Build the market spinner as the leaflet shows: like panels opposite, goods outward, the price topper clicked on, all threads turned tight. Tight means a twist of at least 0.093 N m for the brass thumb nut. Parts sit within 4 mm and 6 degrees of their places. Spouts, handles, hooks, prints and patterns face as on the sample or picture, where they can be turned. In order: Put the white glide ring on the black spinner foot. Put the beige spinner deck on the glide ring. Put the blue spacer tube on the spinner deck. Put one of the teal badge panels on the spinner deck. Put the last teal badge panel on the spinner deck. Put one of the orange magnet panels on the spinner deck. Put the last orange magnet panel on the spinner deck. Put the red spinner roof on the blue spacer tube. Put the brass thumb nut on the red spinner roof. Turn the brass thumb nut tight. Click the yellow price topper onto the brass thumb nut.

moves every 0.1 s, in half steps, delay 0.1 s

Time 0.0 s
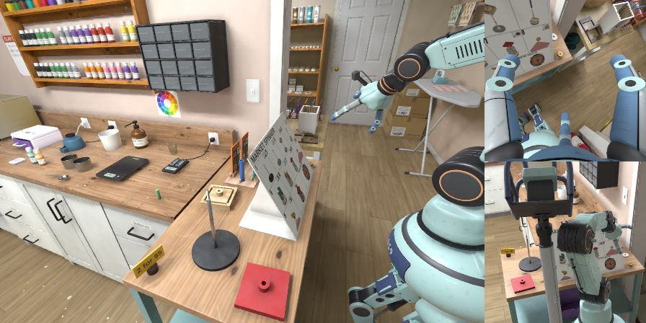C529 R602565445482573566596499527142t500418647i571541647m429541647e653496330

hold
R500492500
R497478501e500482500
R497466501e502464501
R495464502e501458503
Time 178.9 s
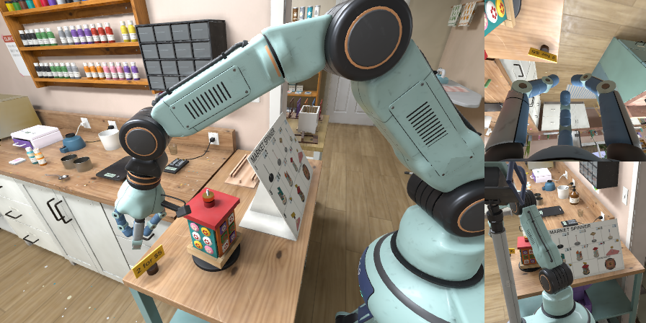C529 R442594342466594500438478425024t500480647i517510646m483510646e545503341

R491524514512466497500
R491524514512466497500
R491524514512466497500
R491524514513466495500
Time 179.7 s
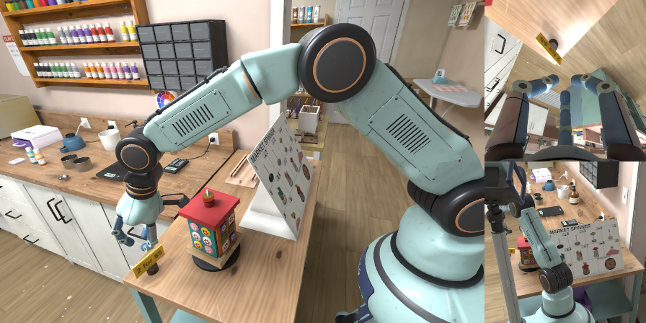C529 R438605348472596501484497401024t500480647i517510646m483510646e537511343

R491524514510464494500
R490524515510464494500
R491524514510464494500
R491526514508464493500
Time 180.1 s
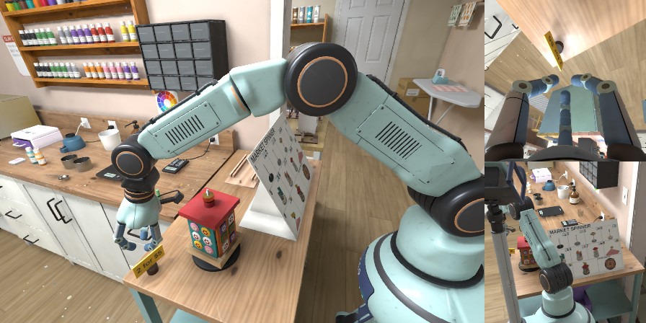C529 R436610351477597501511504401024t500480647i517510646m483510646e533516344

R489526513508464493500
R489524513508464493500
R491524514508464493500
R491524514506466492500
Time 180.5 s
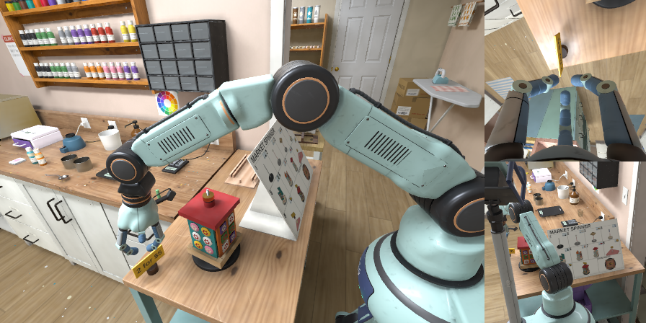C529 R434615353482598501538508408024t500480647i517510646m483510646e528523346

R491524514503466488500
R489524513502466486500
R489524513502466486500
R489522513502466486500
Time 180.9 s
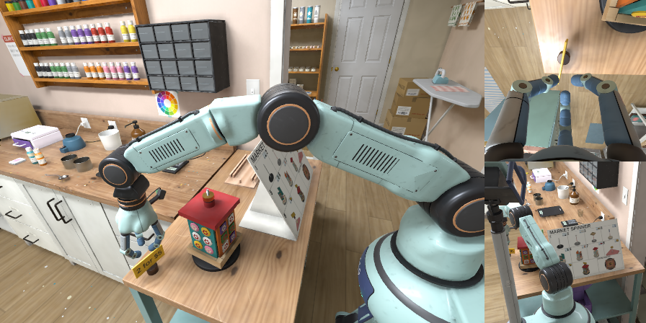C529 R433621356491600500561506421024t500480647i517510646m483510646e523532347

R491522514502466487500
R492522512500470491500
R493518510500476496500
R497510505501486498500
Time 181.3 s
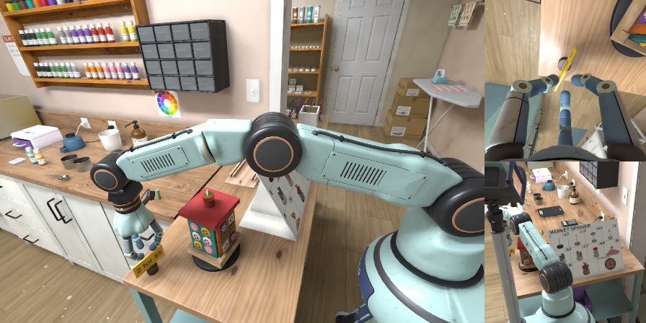C529 R431625359499600500578500437024t500480647i517510646m483510646e517546349

R499502502
hold
hold
R501508498
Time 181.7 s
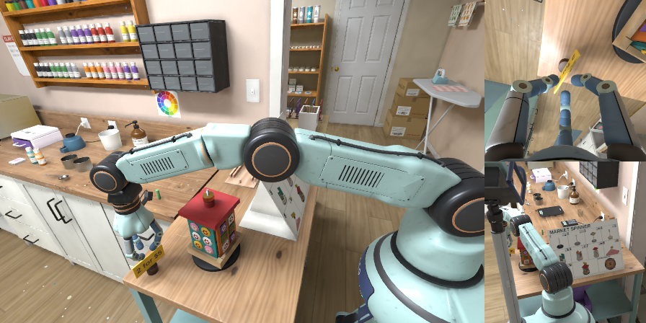C529 R431626359500600500581500441024t500480647i517510646m483510646e516549349

R503516499
R503526499
R501534498498500499500
R501538498
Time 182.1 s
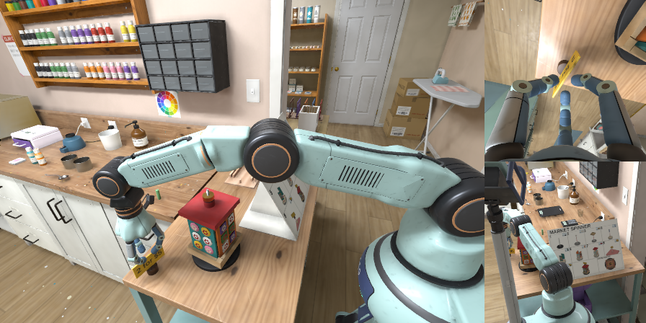C529 R432630359500600500580500441024t500480647i517510646m483510646e516549349

R500536500
R500534500
R500534500
R500526500
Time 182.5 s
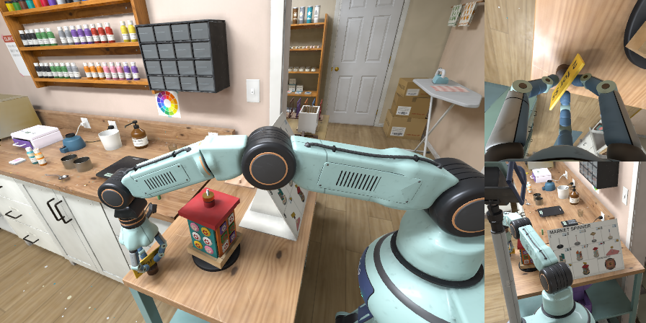C529 R432638359500600500581500441024t500480647i517510646m483510646e515553349

R500520500
R500510500
hold
hold
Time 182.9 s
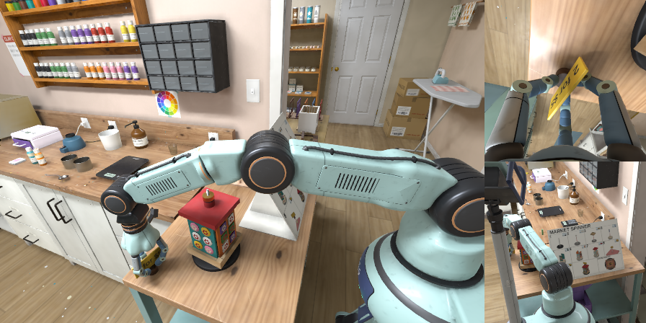C529 R432642359500600500581500441024t500480647i517510646m483510646e515556349

Rt500505500i496498500m504497500
hold
Rt500505500m504497500
Rt500505500i501500500m504498500
Rt500501500i499499500m501500500
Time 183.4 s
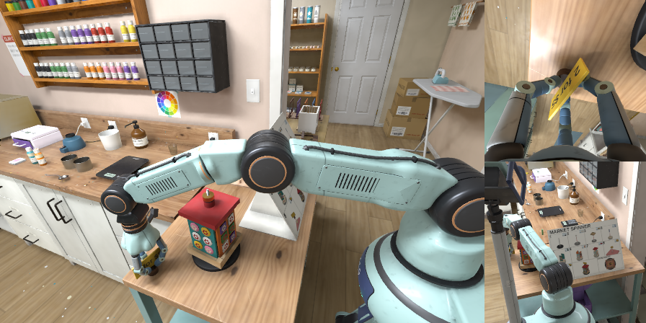C529 R432641359500600500581500441017t500484647i515509647m486508647e515555349

Rt500506497i492495496m508495496
hold
hold
Rt500505498
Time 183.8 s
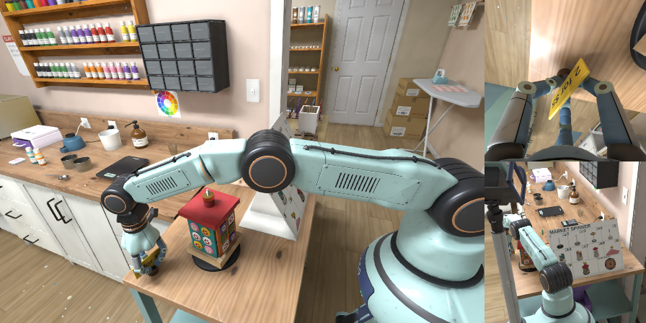C529 R432641359500600500581500441011t500487646i512507645m489507646e515555349

Rt500504498i496497498m504497497
Rt500505498m505496497
R500498500t500506498i495496498m506496497
R500488500t500506497i495495497m506495496
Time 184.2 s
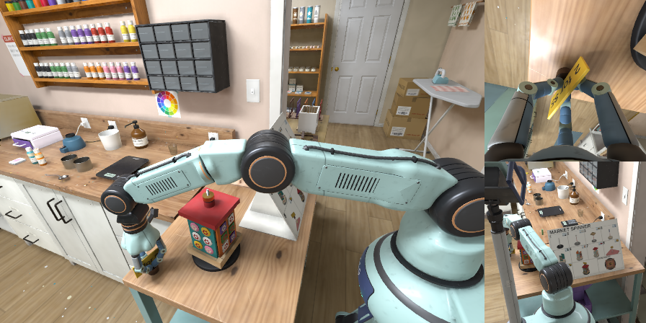C529 R432641359500600500581500441004t500489645i508505644m492505644e515555349

R500472500500502500500t500508496i493495496m507494496
R507444499500510500500t500509495i492494495m508494495
R514422498500520500500i491494494m510493494
R522412495500528500500t500510495i490493494m510493493
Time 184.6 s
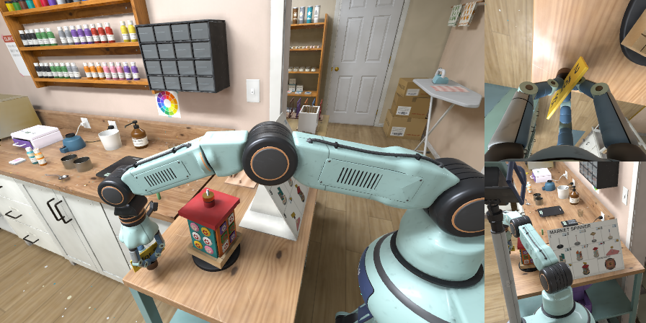C529 R432633359500600500577500437002t500489645i507505644m494505644e516551349

R527418495501534498500t500511494i489493493m511492492
R529424496501538498500t500512494i488492492m512492492
R529432496501538498500m513491491
R530436497501538498500
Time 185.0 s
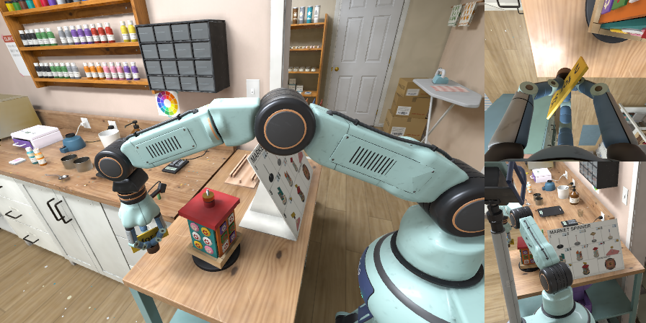C529 R438616358500600500558500419001t500490645i506505644m494505644e522535348

R531438500501538498500t500513493i487491491m514491490
R532442502501538498500t500515492i485490489m516490489
R533444505503538499500t500512493i488492491m513491491
R538446509503538499500
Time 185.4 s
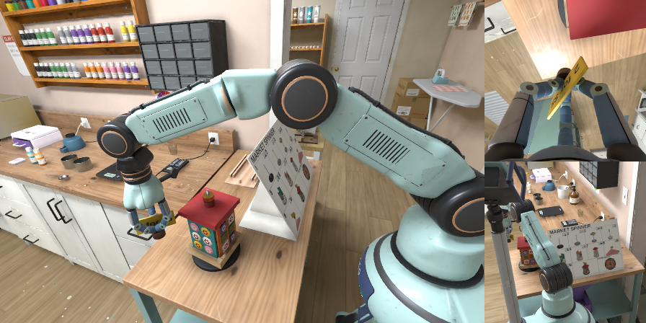C529 R445602358501600501533501406001t500490645i506505644m494505644e528523348

R541450515501538498500
R545454522500538500500
R548456525500538500500
R550458526501538498500
